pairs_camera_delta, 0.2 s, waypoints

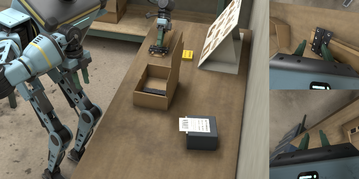R -205 -25 1612, 16 86 48, 62 -47 63, 35. L 128 -233 2103, -17 99 0, 20 4 98, 53. Base. Camera 1119, 0 -80 -60

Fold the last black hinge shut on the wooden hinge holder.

R: position x=+0 y=+0 z=+0 | L: position x=+5 y=-11 z=+11 rotation rx=+0.3 ry=-0.1 rz=+0.1 grip=+1 | base forward=+0 left=+0 turn_left=+0.0
